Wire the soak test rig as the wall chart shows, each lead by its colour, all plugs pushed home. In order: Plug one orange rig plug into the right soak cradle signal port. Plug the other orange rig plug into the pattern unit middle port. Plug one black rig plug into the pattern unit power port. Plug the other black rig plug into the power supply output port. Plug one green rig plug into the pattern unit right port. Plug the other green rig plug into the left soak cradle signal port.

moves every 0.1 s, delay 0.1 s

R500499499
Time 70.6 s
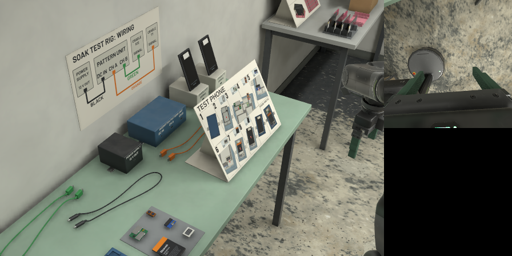C537 R619699493500600500569500572110e603594415

B502499500
R499500499 B506495502
B511489504
B517483506
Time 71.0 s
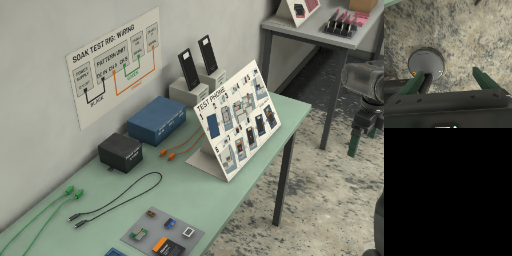C537 R618699495500600500569500572110e602594416

B523478507
B529473509
B534469510
B538465512
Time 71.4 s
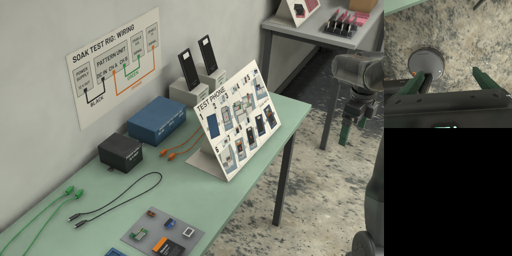C537 R615699510500600500568500574110e601594429

B542461513
B546458515
B549455515
B551453516
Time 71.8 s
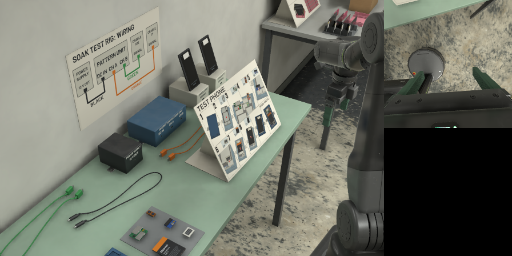C537 R607699535500600500565500576110e597594452

B552452517
B553451517
B554451517
B554451517
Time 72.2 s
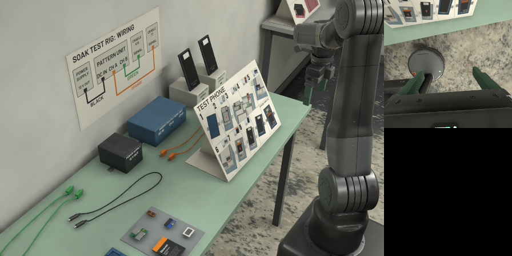C537 R597699564500600500561500579110e591594481

B553452516
B551453516
B548456515
B545459514
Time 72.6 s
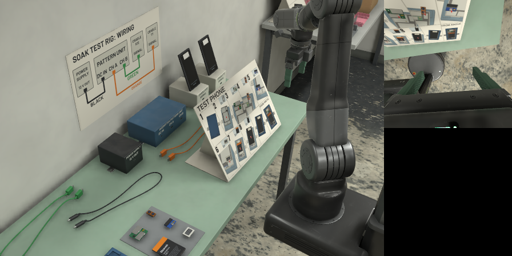C537 R586700594500600500557500582110e584594510

B541462513
B537465512
B533469510
B528474509
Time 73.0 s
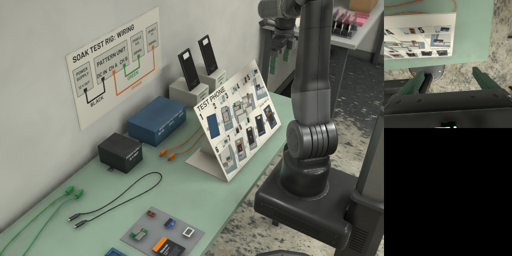C537 R576700616500600500554500584110e577594533

B522479507
B517485506
B511490504
hold
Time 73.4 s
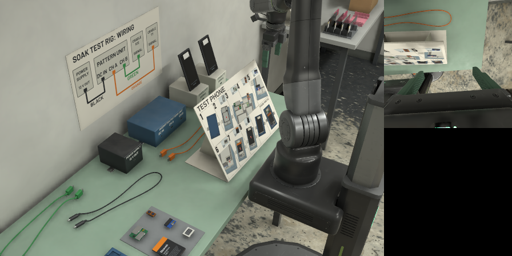C537 R570700627500600500552500585110e572594546

hold
hold
hold
hold
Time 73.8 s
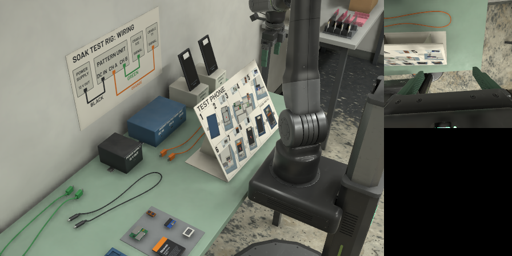C537 R570699627500600500552500586110e572594547

R491494495500500500460
R480487489500501500460
R467479484500501500460
R458475481
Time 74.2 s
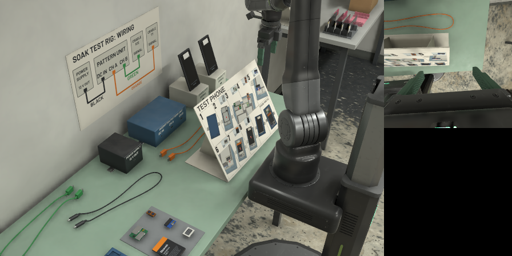C537 R565696625500600500553500585110e571593545

R451476478
R447481476500499500460
R444489475500496500460
R443497475500492501473
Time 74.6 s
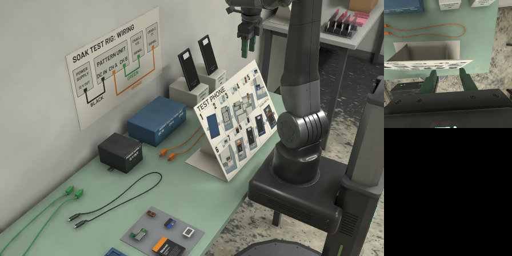C537 R544687615501600500552499586040e569591535

R443504475499488501500
R443509474499485501500
R443514475500484501500
R444517475500484501500
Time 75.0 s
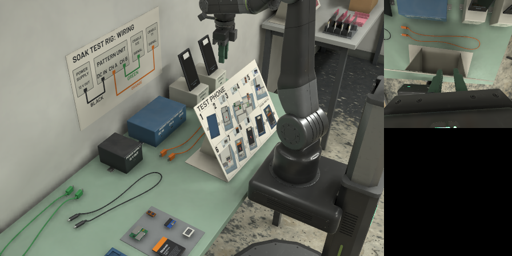C537 R520689604501600500535500594024e564592533

R445520476500484501500
R446522476499484500500
R447525477499483500500
R448529478500482501500
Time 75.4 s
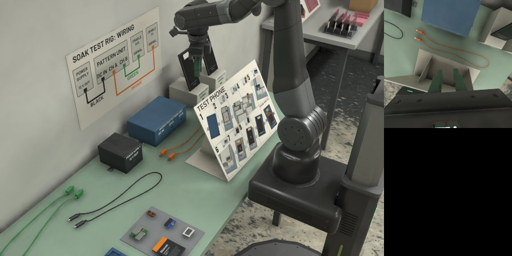C537 R497698594501600500513500599024e553594535

R450533478500477501500
R453535479500472501500
R456540480500469501500
R459544482500468501500
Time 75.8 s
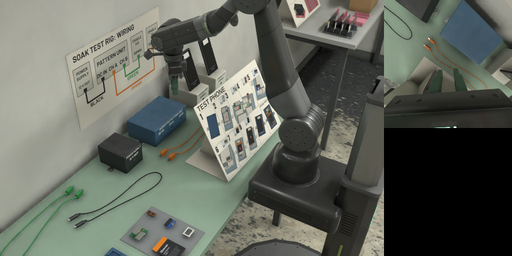C537 R476712585501600500478500597024e537600537

R461547483499468501500
R463547484499468501500
R467546485500468501500
R473544488500471501500
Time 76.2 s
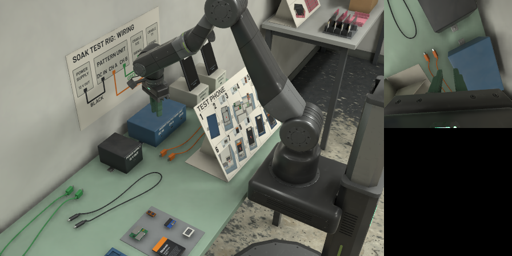C537 R459731577501600500436501577024e519610538

R485538493500477501500
R494529498500484501500
R500516500500491501500
hold
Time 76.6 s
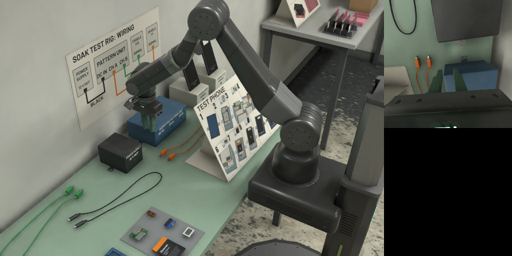C537 R453746574501600500416501555024e508620539

hold
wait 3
R502499500
hold
hold
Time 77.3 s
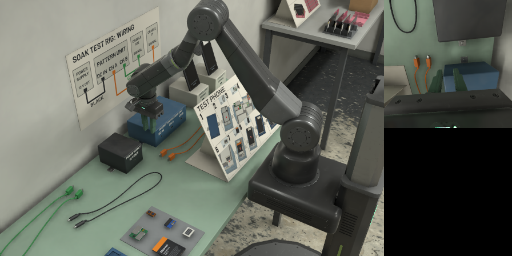C537 R454746574500600500416500554024e507621539

hold
R509500494500501500500
R518502488
R528504481500502500500
R533507476500504500500
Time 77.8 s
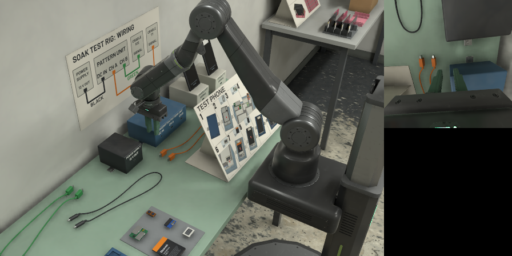C537 R459747571500600500416500555024e509619538

R533514473500504500500
R529519474500503500500
R523518480500503500500
R517512486
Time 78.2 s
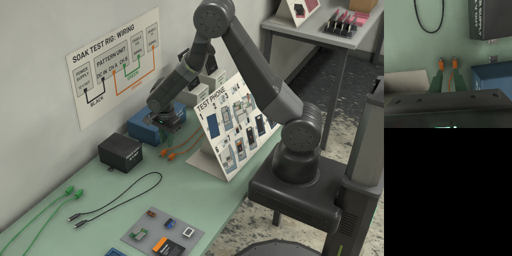C537 R472754561500600500419500559024e511616534

R510505493
hold
hold
R501499500
R501501500
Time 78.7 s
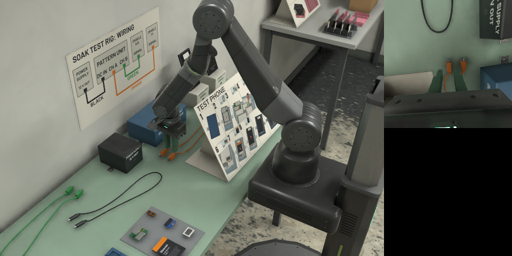C537 R475756558500600500420500560024e510616533

R501513501500498500500
R500524503500496500500
R500524502
R501518501500499500500
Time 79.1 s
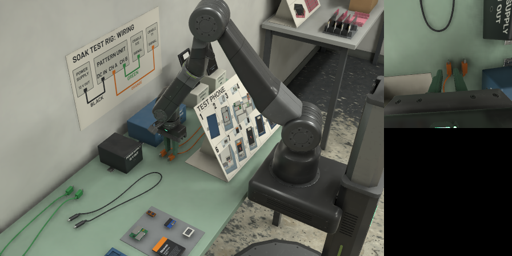C537 R475761559500600500418500557024e507619534

R501510500
R501504500
hold
hold
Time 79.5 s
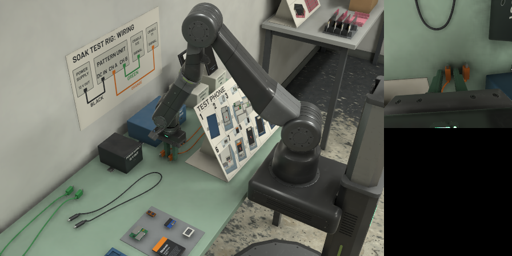C537 R474767559500600500418500557024e503623535

R501499500500500500476
hold
hold
hold
hold
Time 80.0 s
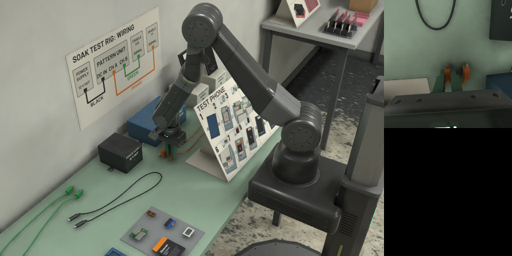C537 R475767559500600500418500557011e503623535

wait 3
R501490499
R501481497500501500500
R503480483500506500500
R505488469500510500500
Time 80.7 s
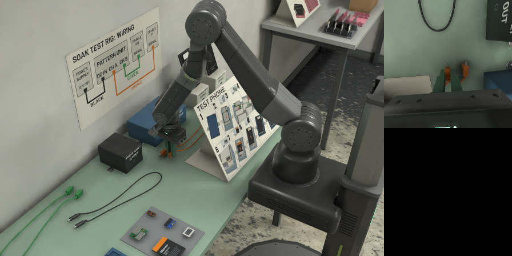C537 R475762558500600500419500558011e506620534

R504499467500510500500
R504509474500509500500
R503515485
R502517495
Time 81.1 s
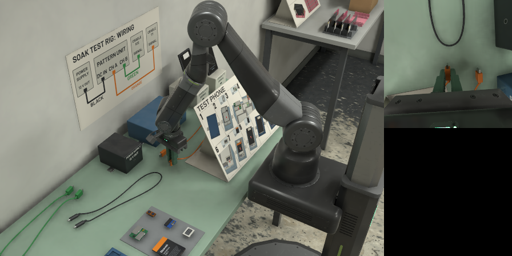C537 R476763546501600500428500569011e506618526

R501511500
hold
hold
hold
R500499500500500501511
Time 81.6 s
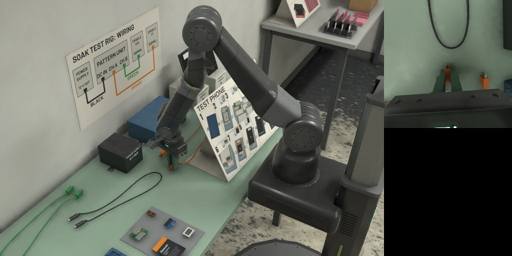C537 R477767545500600500428500569011e503622525

R500497500
R500489501
R500482502498500498500
R500484502491500491500
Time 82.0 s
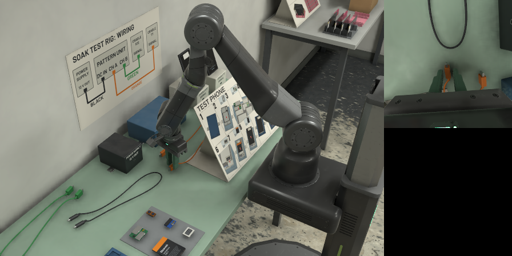C537 R476764545500600500428500569022e504620525

R499490502484499484500
R498493502480498480500
R497494502480498480500
R498494502484498484500
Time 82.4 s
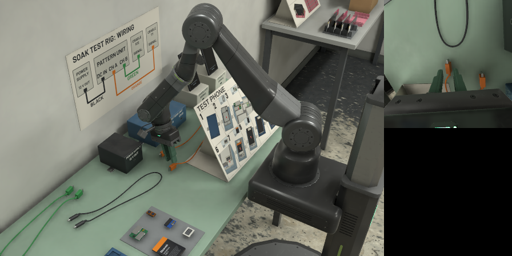C537 R475759546523595478430532564022e503623532

R499496502489499488500
R501497501494499493500
R501499500
hold
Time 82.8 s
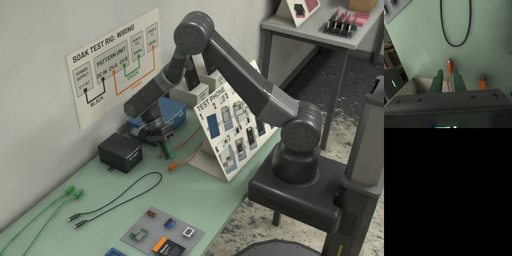C537 R474758547537586467435550557022e497631538

hold
R501511499500499500500
R501521499500498501500
R501521499500498501500
R501514499
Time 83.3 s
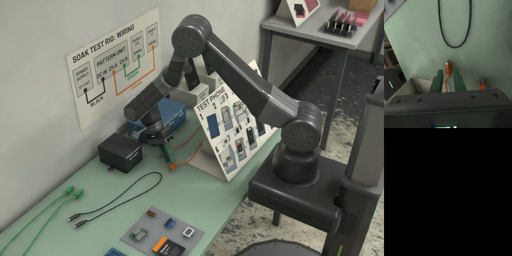C537 R475763547538587467434550556022e495634538

R501507500
hold
hold
R504504497
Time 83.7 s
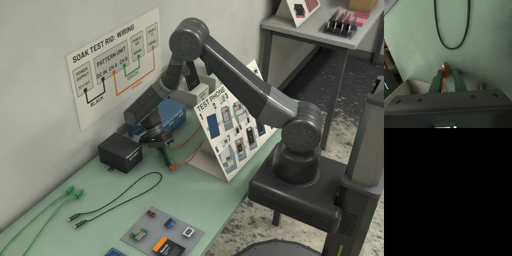C537 R474765547538586467434551555023e493636539

R507503495
R510505493
R510506493501500501497
hold
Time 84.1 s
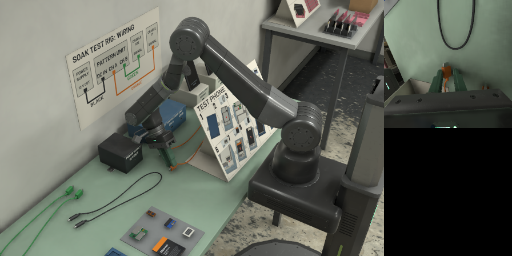C537 R477765545539586467434551555023e494635538

R503503499
hold
R503503498501500501497
R505502497505500505496
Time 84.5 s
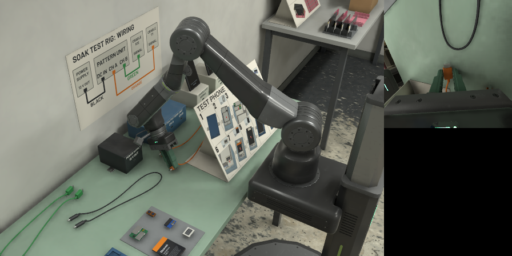C537 R477766544538587468433550556020e494634537

R507502495509500510508
R507503495511500512500
R505503497512500513500
R503503499512500514508
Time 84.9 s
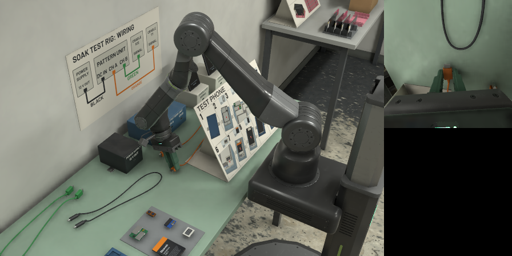C537 R479767543527594477428535560019e498628533

R502503499512500514500
R502504500512500513500
R502505500511500512500
R502504499506500508500
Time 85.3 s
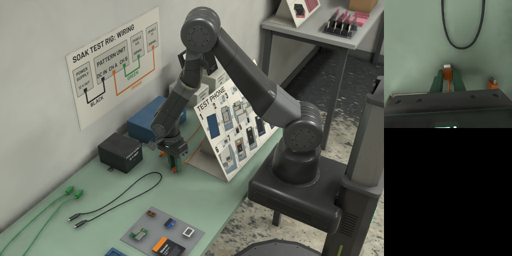C537 R479768543507600494424509564020e502623526

hold
R501503500
hold
hold
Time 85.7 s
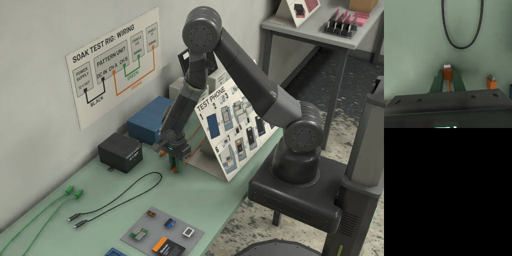C537 R479768543499600500423500564019e503622524

hold
R501491500500500500490
R501478500
R497465503
R492458506
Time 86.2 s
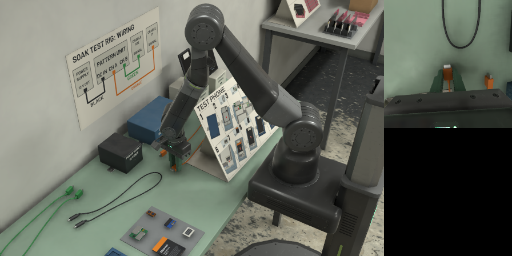C537 R479764543499600500423500564019e506619524

R483452511
R477449516
R476449522
R481452528
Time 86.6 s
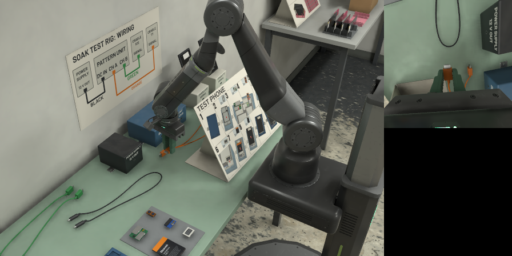C537 R473744547499600500423500564019e518608524

R494461539500502500500
R509472549501505500500
R522486554501508500500
R530496554500510500500
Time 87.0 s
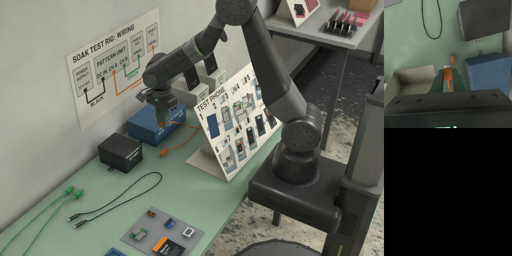C537 R469728563499600500426500567019e527604530

R534504552500510500500
R537508551501509499500
R538510549501508499500
R538511548500508500500
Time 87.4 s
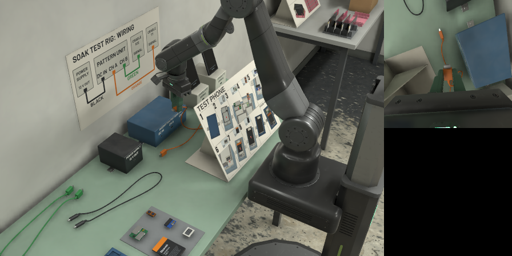C537 R482728586499600499436500577019e531604542

R538511548500508500500
R538511549501508500500
R538511549501509500500
R538511549501509499500
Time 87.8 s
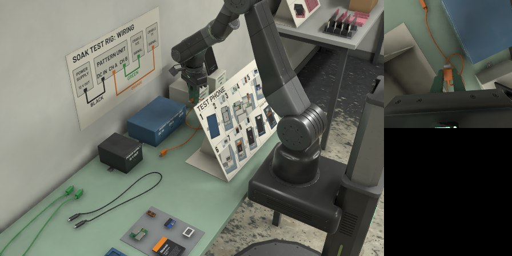C537 R497733607499600499445500584019e534607555

R537511548501509499500
R536511549501509500500
R535511550501510500500
R535511550500514500500
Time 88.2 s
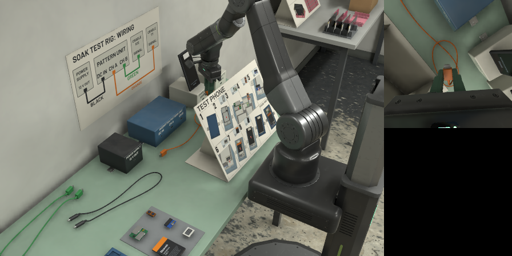C537 R513738628499600499457500590019e538613569

R533512550500522500500
R532513550501529499500
R529513549501534499500
R525512548501536500500
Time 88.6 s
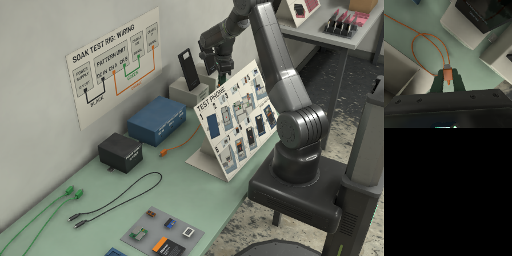C537 R527744650500600499486501599019e543622584

R522512545500537500500
R519513540500535500500
R513518532501527500500
R506522524501517500500
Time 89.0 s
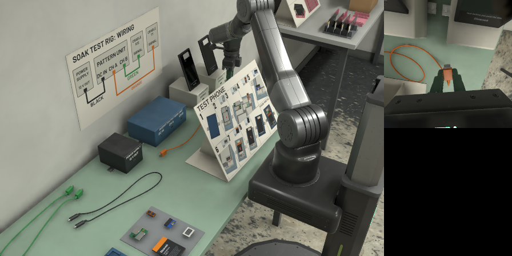C537 R536749670499600499538501592019e547635597

R499524514501508500500
R496522506
R497513501
R499504500500500500500
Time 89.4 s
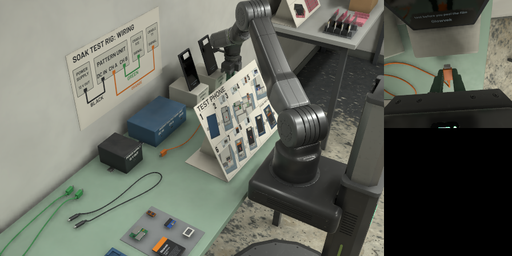C537 R536759678499600500553500585019e547645604

hold
hold
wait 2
R499498498
R499498497
